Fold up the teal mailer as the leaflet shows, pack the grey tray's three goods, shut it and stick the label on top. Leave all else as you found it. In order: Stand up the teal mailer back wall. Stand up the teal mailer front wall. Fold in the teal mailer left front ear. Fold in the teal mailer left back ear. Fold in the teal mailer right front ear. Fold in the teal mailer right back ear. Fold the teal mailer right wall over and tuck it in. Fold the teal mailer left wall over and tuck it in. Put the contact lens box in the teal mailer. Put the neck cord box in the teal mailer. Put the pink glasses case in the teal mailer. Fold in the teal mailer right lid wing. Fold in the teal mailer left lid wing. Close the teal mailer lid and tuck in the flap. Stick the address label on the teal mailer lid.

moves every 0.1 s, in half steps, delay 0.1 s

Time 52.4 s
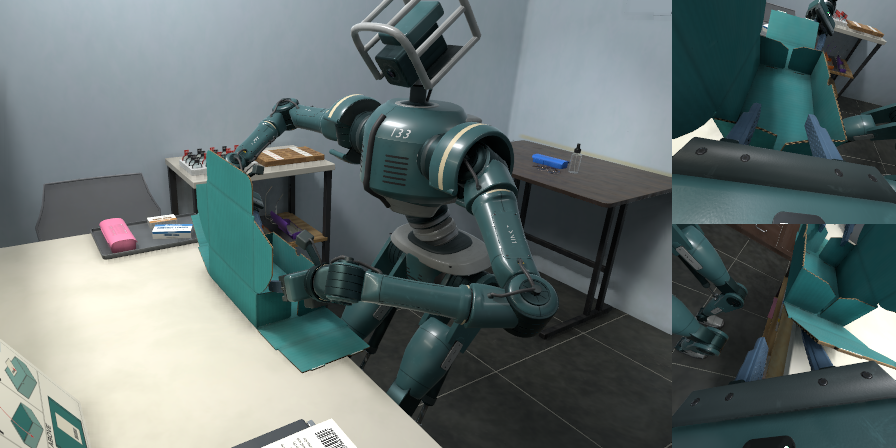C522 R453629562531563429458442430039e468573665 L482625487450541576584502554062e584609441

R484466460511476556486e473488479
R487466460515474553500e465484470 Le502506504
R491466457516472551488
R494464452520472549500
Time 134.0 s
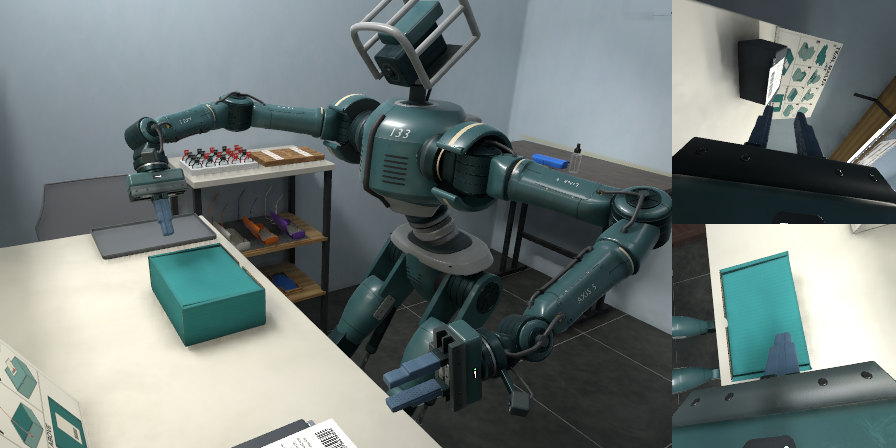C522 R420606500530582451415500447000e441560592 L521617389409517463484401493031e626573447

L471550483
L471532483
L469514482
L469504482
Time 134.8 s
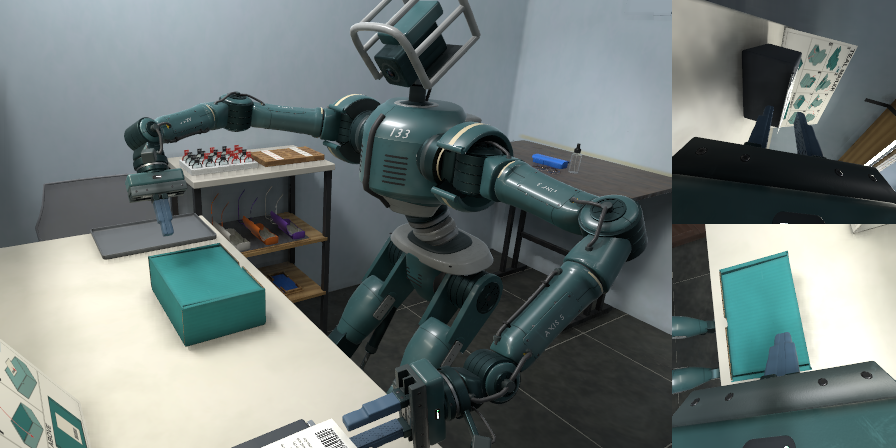C522 R420606500530582451415500447000e441560592 L509624381409517463484401494031e611573438

L493500496
hold
hold
L500500500500500500469
hold
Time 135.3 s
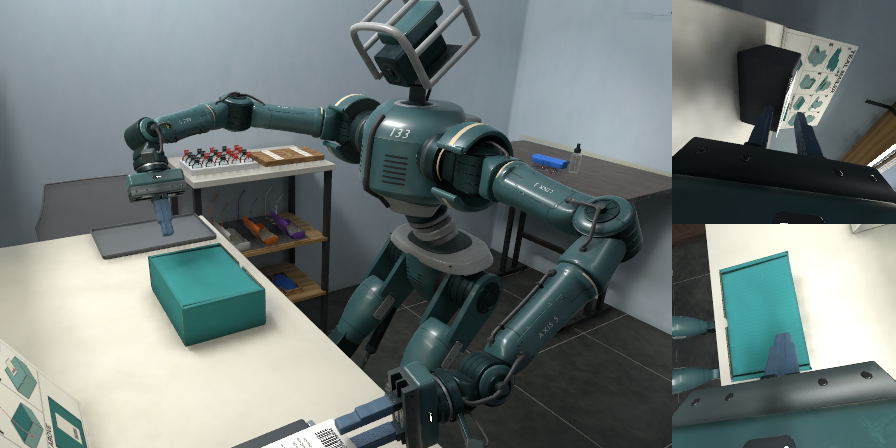C522 R420606500530582451415500447000e440560592 L507624380409517463484401494029e608573437

hold
hold
hold
hold
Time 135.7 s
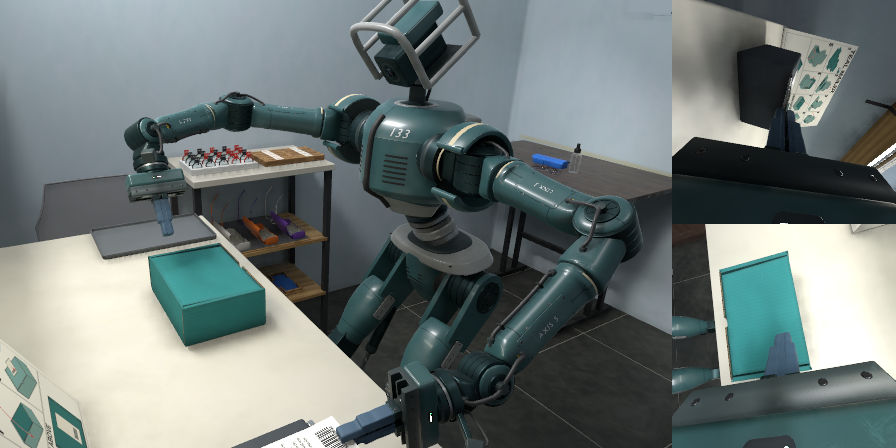C522 R420606500530582451415500447000e440560592 L507624380409517463485401494001e608573437

hold
hold
L505482503
L510460506
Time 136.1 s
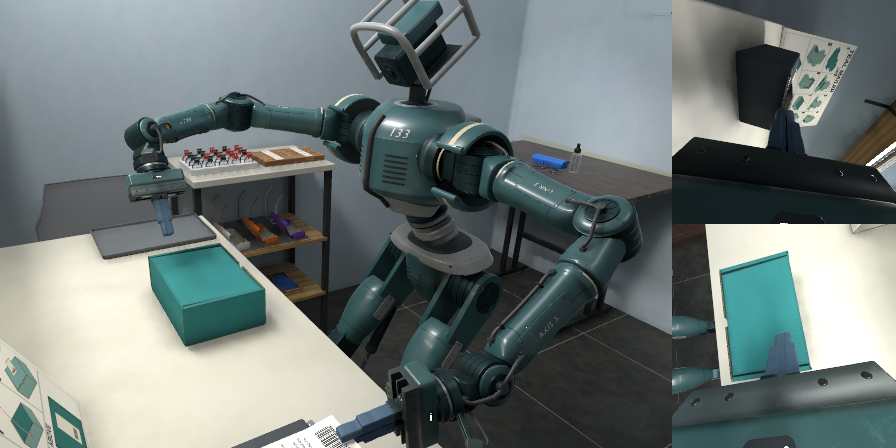C522 R420606500530582451415500447000e440560592 L507623380409517463484401494000e608573437

L515446509
L519450511
L524456514
L531458518
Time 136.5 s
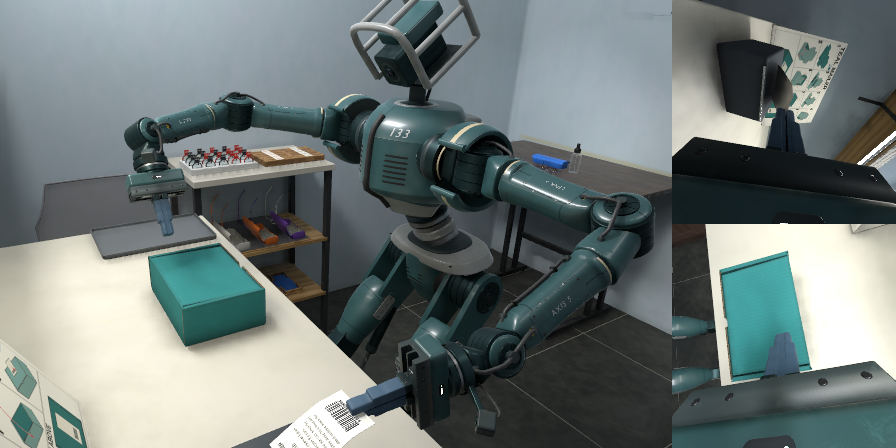C522 R420606500530582451415500447000e440560592 L512612383409517463484402493000e618572442

L534460520
L533466519
L521480512498502499500
L507492504
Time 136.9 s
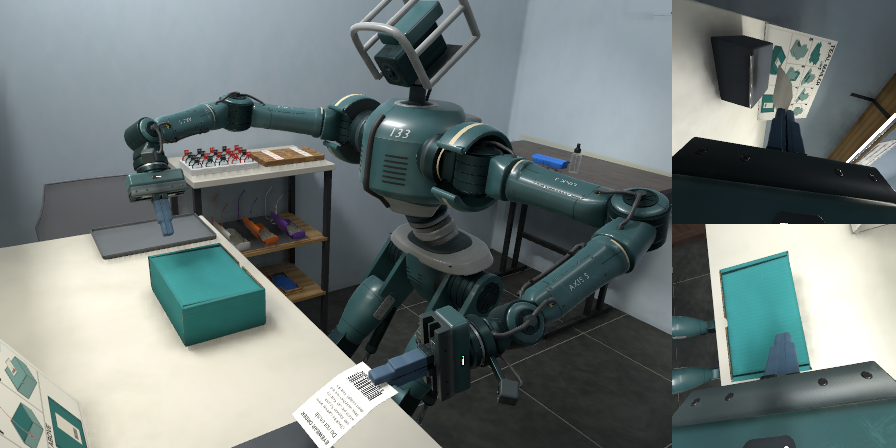C522 R420606500530582451415500447000e440560592 L518606386409517463484401494000e625572447

hold
hold
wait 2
L499502502
L499502502502500501500
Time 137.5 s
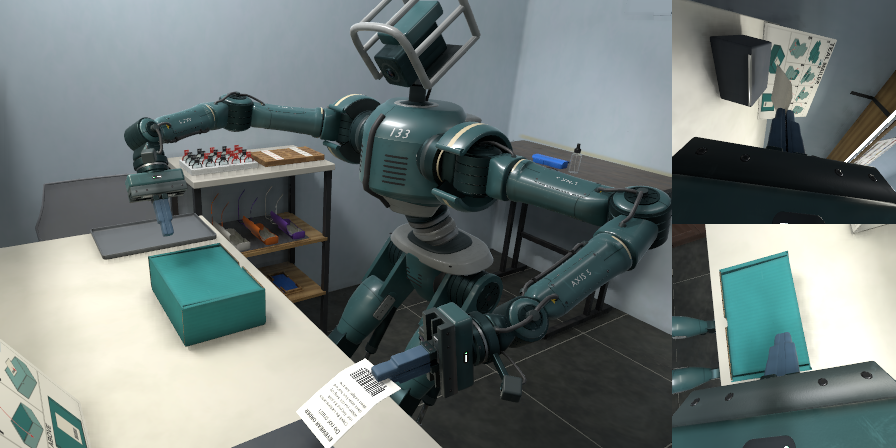C522 R420606500530582451415500447000e440560592 L518605387409517463484402494000e626571448

L500502500
hold
hold
hold
L491500515
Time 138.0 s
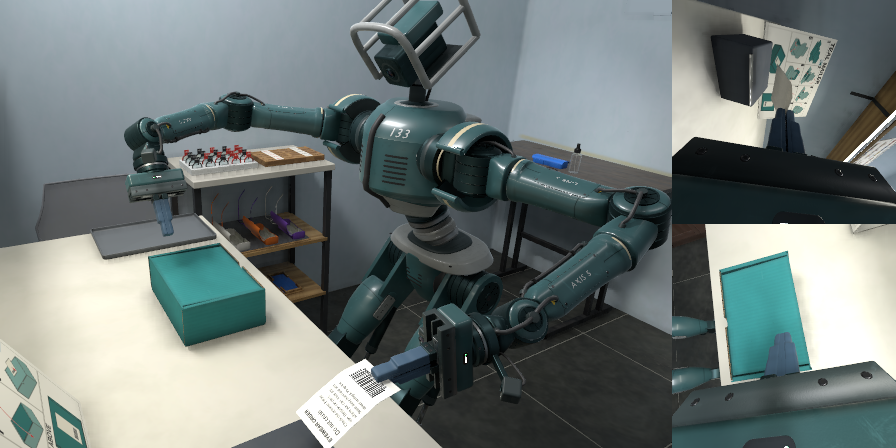C522 R420606500530582451415500447000e440560592 L518606387408517464484401494000e626571448

L481500533
L476498540
L478498538
L479500536
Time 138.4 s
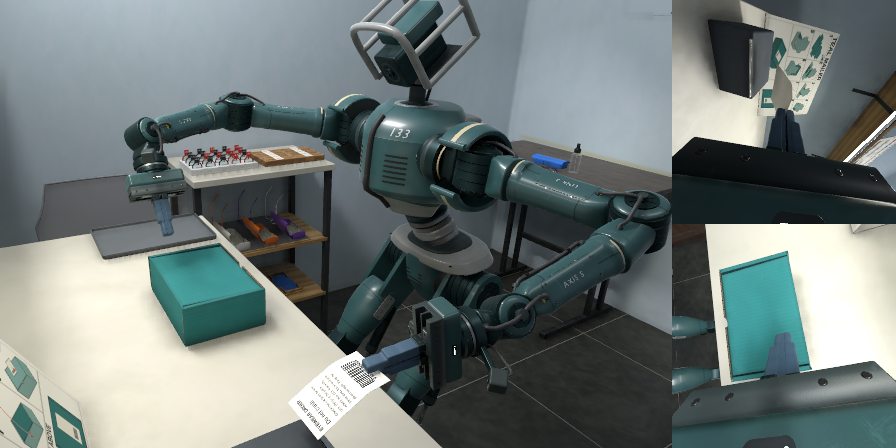C522 R420606500530582451415500447000e440560592 L514606392408517464484401494000e627574448

L480500534
L481500533
L483500529
L483500529
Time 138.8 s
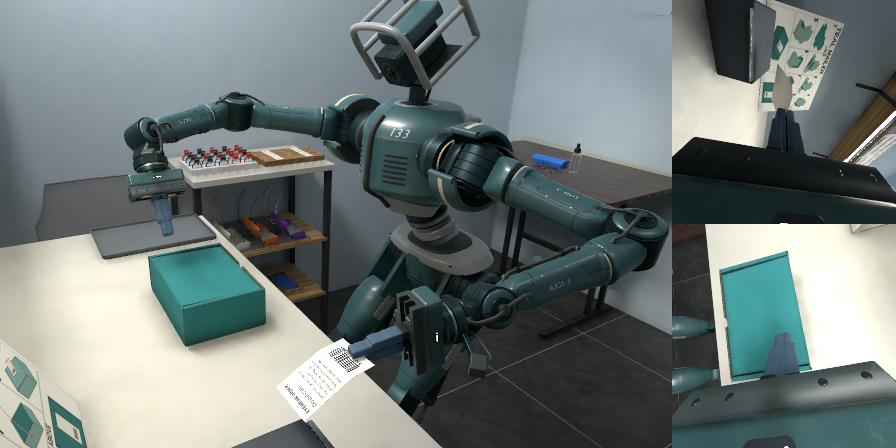C522 R420606500530582451415500447000e440560592 L510606400408517464484402493000e627586451

L483500529e495528504
L481500528e494500494
L481502528e493484489
L481502533501500498500e492474486
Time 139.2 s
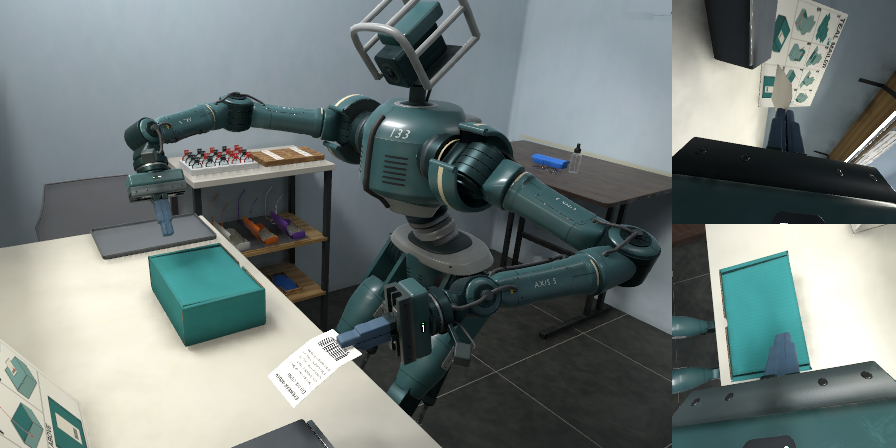C522 R420606500530582451415500447000e441560592 L506606405408517464484402494000e627589451

L479500536e490468482
L478498538e484464479
L475498539e483466478
L475500541e478468478
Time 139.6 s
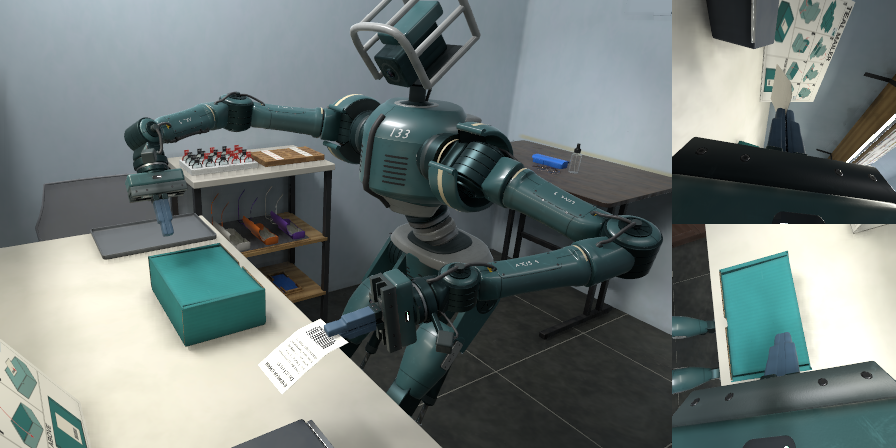C522 R420606500530582451415500447000e440560592 L502606412409518463483402493000e624583448

L465500558500502500500e461454468
L452500581
L441500595e409434446
L439500599e391450449
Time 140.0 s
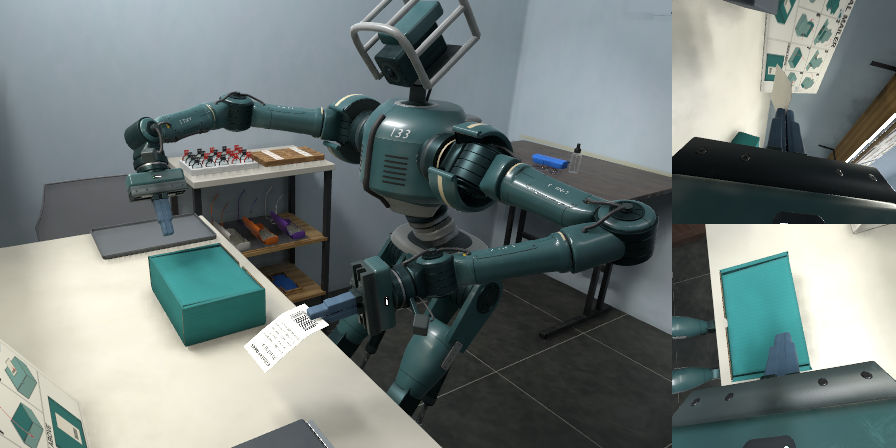C522 R420606500530582451415500447000e441560592 L494606424408518464483402494000e616574441

L438502600e381472457
L441502600e377494469
L441500600e376512477
L441500600
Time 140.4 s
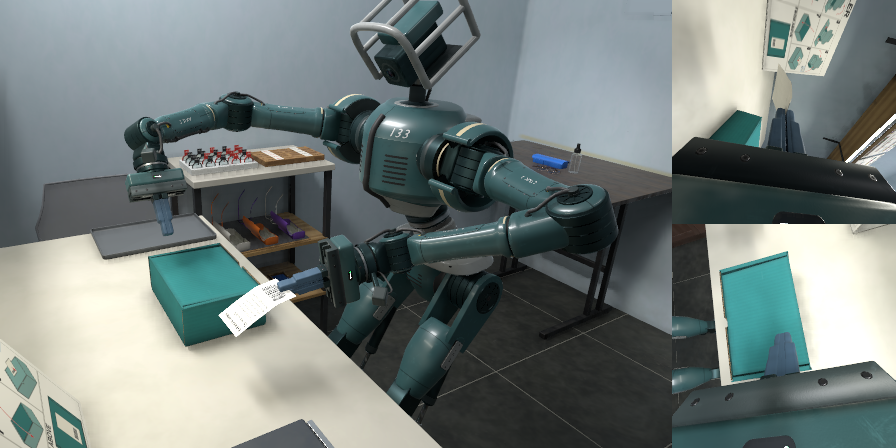C522 R420606500530582451415500447000e440560592 L479606448408518464483402494000e585568430

L441500600502502501500
L439500599
L440500597e359508530
L441500600e362508544
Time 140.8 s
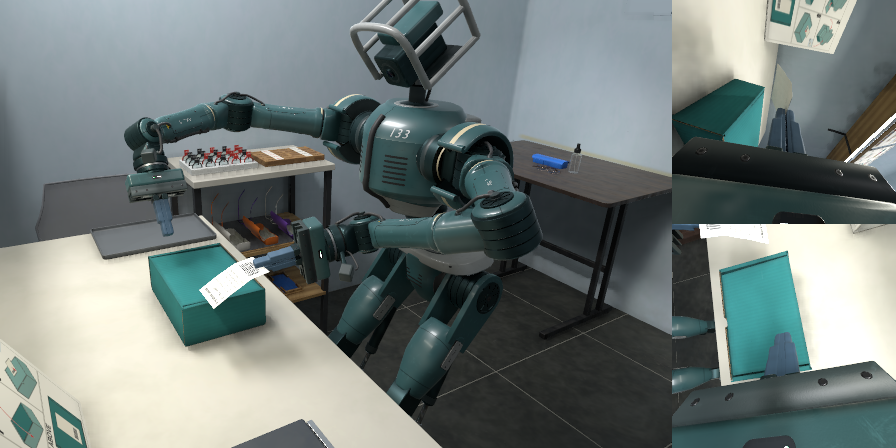C522 R420606500530582451415500447000e441560592 L466606468408518465484402493000e556570433

L441500600e370514558
L439500599e383518563
L439500599e395520570
L442502598e405520578
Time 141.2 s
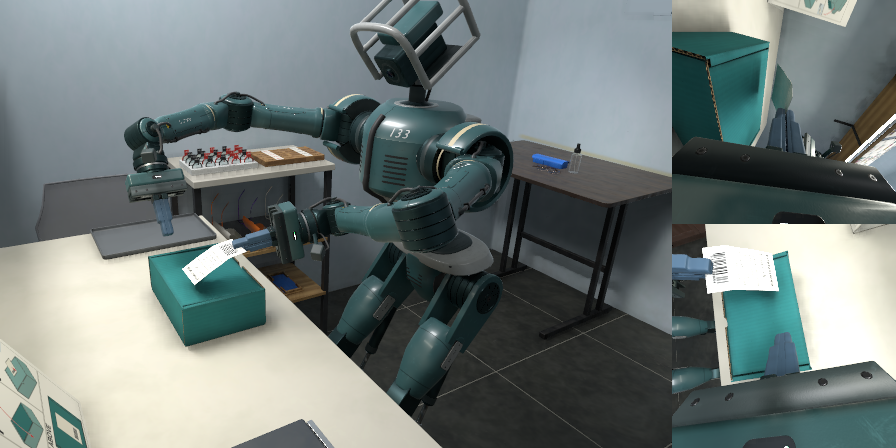C522 R420606500530582451415500447000e441560592 L454606486408517465484402494000e536572442

R506506494 L458512570
R515520486500502500500 L482532531
R522524478 L496542502
R523526477 L501546498
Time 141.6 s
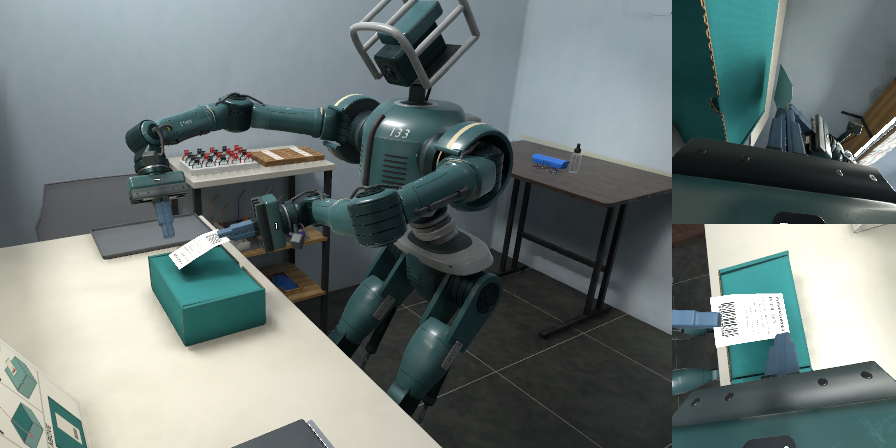C522 R421608499530582451415500448000e440560592 L445609501408517465484402494000e522577453

R522526478 L505546503
R522526478 L509544505e498524508
R522530476 L507532504e496512507
R519538472
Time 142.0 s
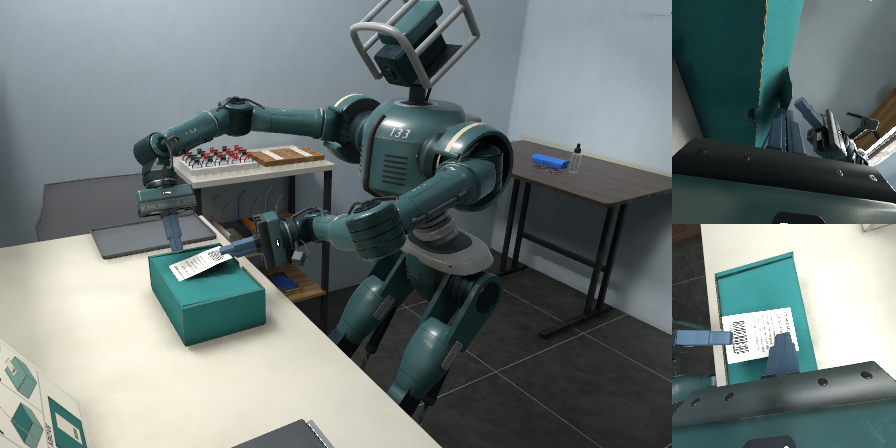C522 R426614494530582451414500448000e441562589 L446618501408517465484401494000e522583454

R512540479
R505536491
R500522500
R499512502
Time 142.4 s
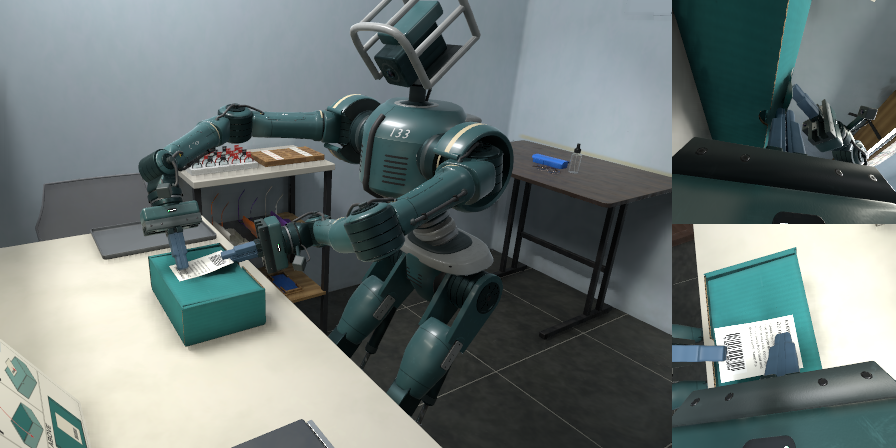C522 R429621490530582451414500448000e441566586 L447620501408517465484401494000e521583455

hold
hold
L502500501500500500510
L502498501500500500514
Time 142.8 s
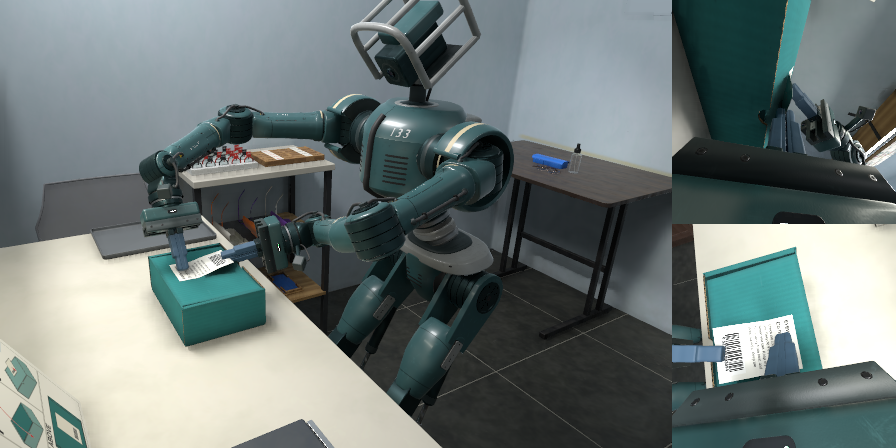C522 R429621490530582450414500448000e441567586 L447620501408517465484401494000e521583455

R500512500 L500496500
L505500503
L527500514
R500510500503502499510 L550494525501500498508
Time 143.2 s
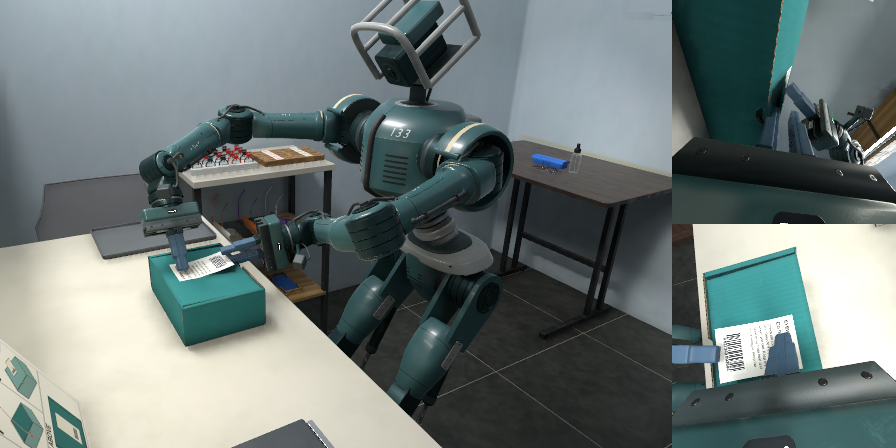C522 R429621490530582450414499448000e441567586 L447619502408517465484401494014e521583455

R503500502503502499506 L555474517500502500500
R506486506502500501508 L551458496498504499506e518474474
R512476507 L543456456500508500500e549454445
R517474510500500500507 L540470426500510500506e582446421
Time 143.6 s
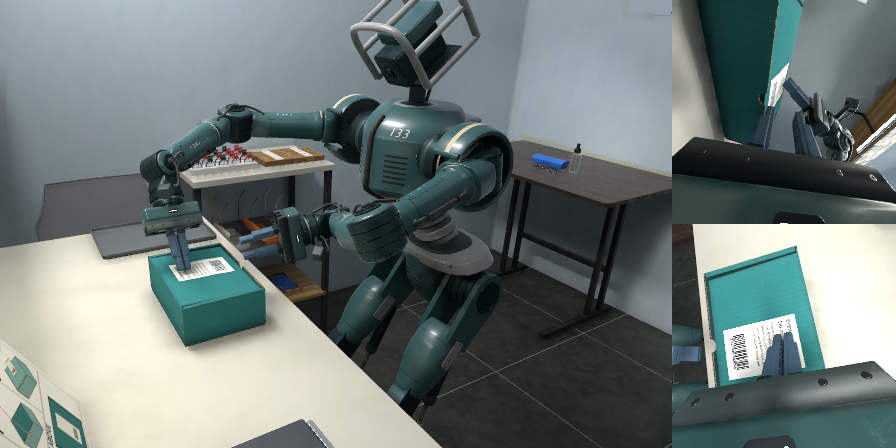C522 R430620491529582451414500449007e441566587 L458615504407517466484402494027e523582453

R521484512 L536480408500512500500
R526494515500500500508 L535482407499514502505
R529498517 L535482407499514502500
R529498517500500500507 L536480408500514500506
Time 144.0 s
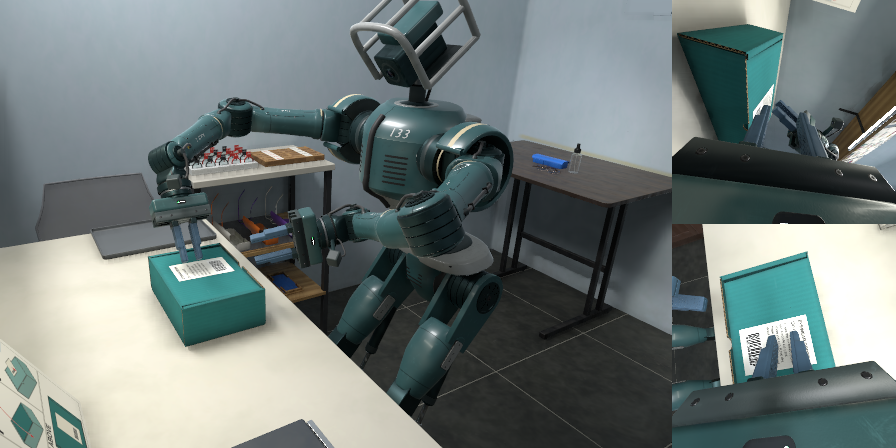C522 R435617494529582451414500449022e440562593 L467609485404517476483401496038e553570434

R529498517 L536480408500514500500
R529500517500500500503 L535482409500514500506
R522510513 L536484408500512500500
R515520509 L535484414500512500500
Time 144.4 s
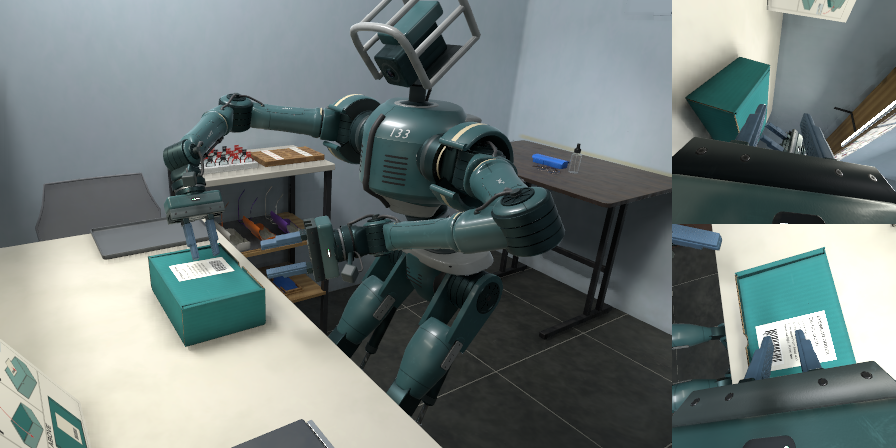C522 R441617497529582451414499449032e440561598 L475605466403517485483402497050e587567431

R509524505e499504502 L523490446
R503520502e499504497 L507496481
R500518500e499508497
R499518502e499508497
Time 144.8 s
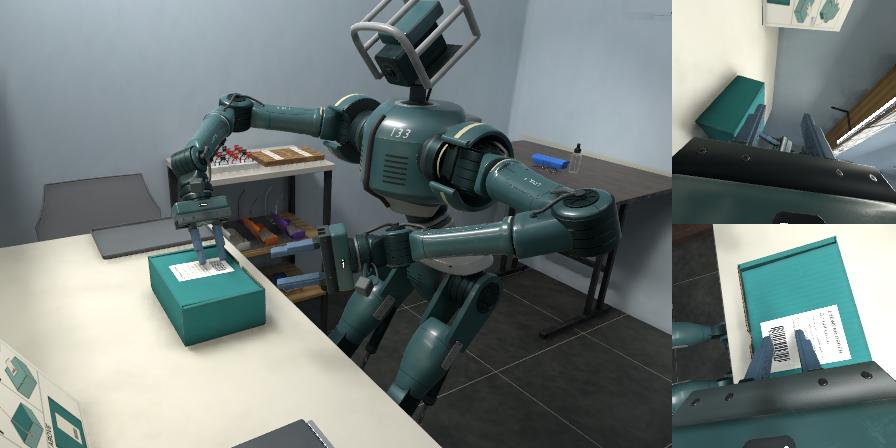C522 R442620498529582451414499449032e440561598 L479603456402517490483401498050e597568433

R500510500
hold
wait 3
L497500498
hold
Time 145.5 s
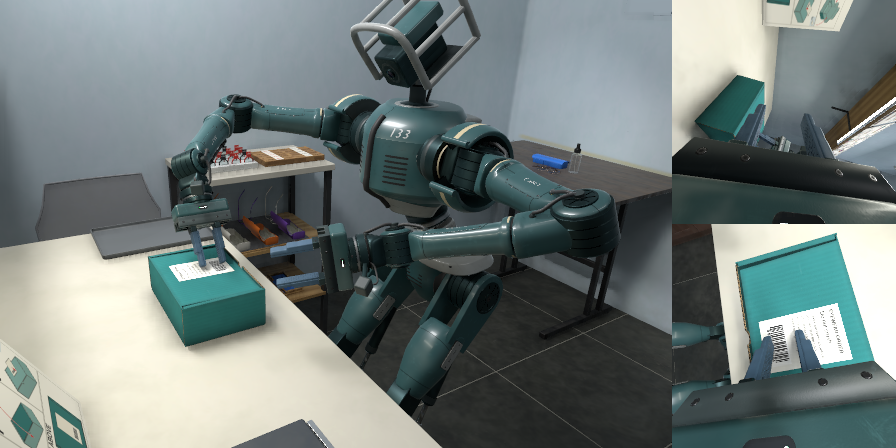C522 R442621498528582450414499449032e440562598 L479603456402517489483401498050e597568433

hold
hold
R492474514501500498503
R483442532501500498511
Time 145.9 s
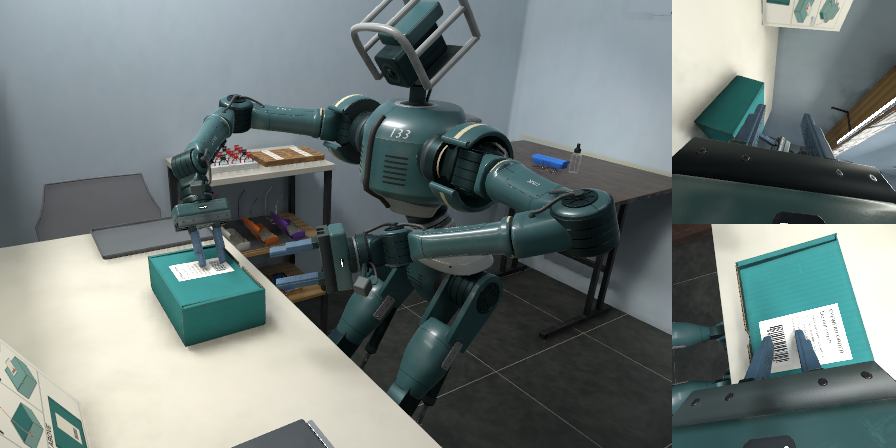C522 R442621499529582450414499449033e440561599 L478603456402517489483401498050e597568433

R472432555
R466452577501498498509
R460464588
R458466589500500500510e509490571
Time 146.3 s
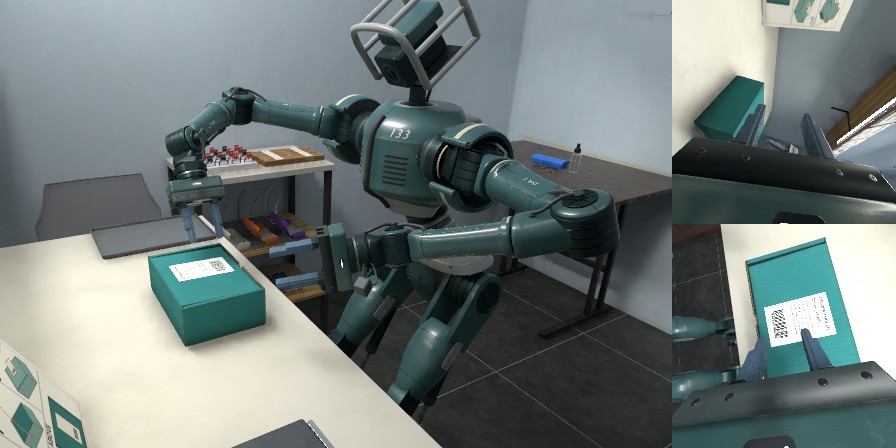C522 R436610512530582451414500449051e440558613 L478603456402517490483401498050e597568433

R460466588e512488565
R461466586500500500510
R460468588
R461468581
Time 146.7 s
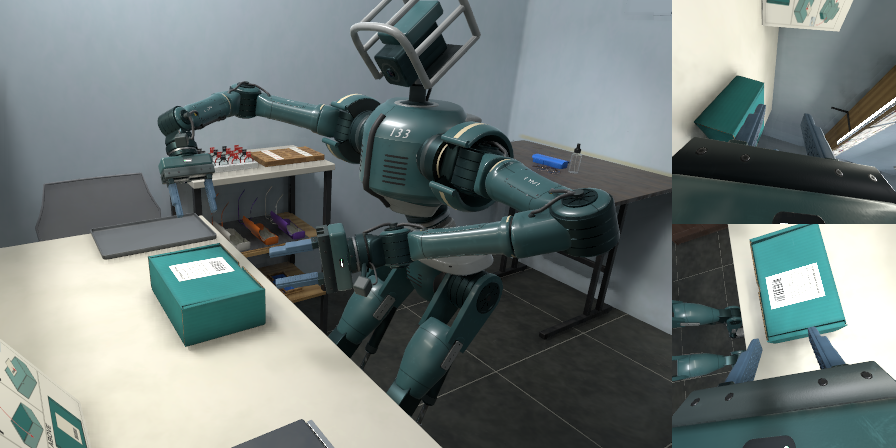C522 R428603528529582450414499449070e442557624 L478603456402517489483401498050e597568433

R477478551
R491492518
hold
hold
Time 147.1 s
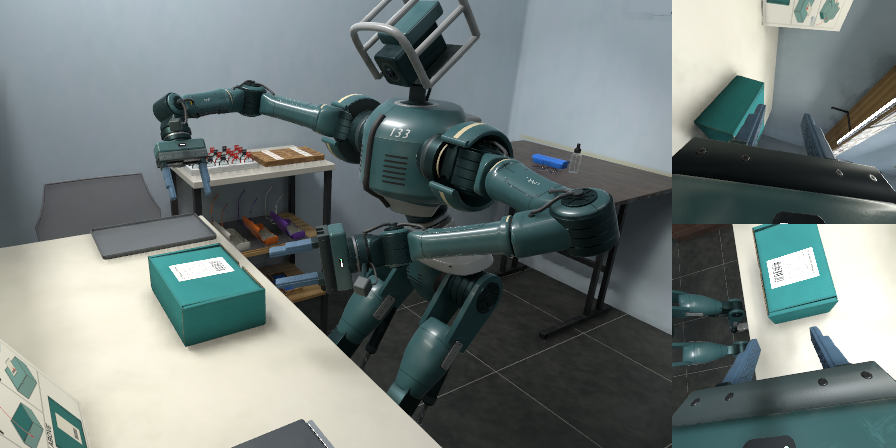C522 R423599539529582450414499449070e445557631 L478603456402517489483401498050e597568433

hold
hold
hold
hold
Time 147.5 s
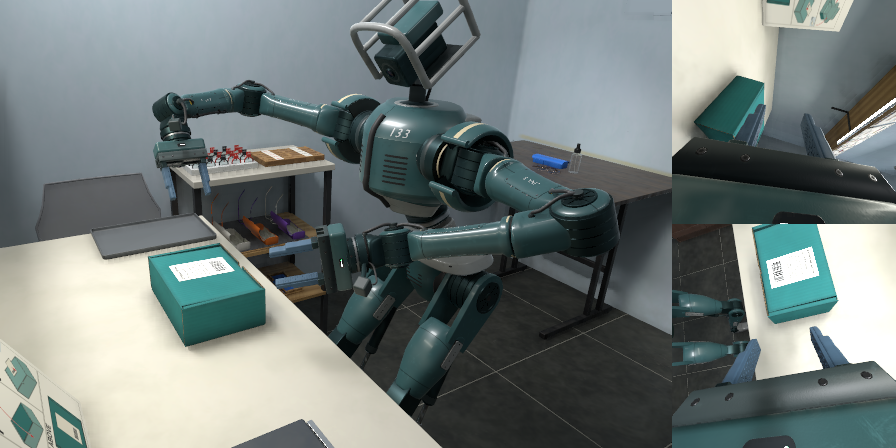C522 R423599539529582450414500449070e444557631 L478603456402517489483401498050e596568432

hold
hold
hold
hold
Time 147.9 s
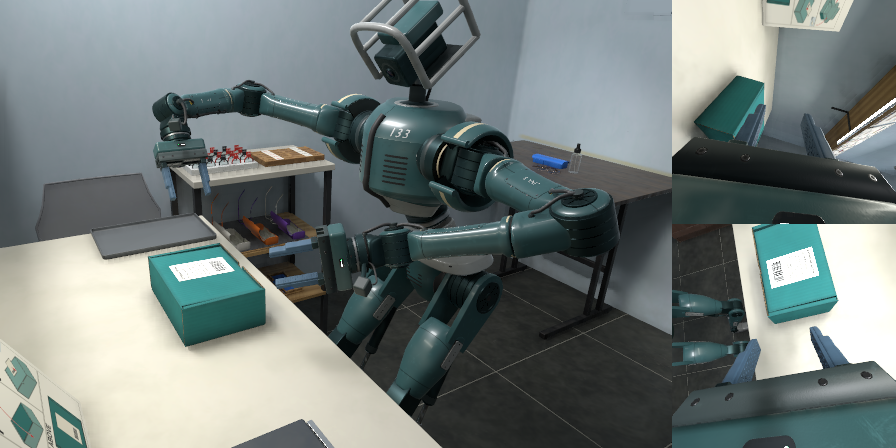C522 R423599539529582450414500449070e444557631 L478603456402517489483401498050e596568432

done
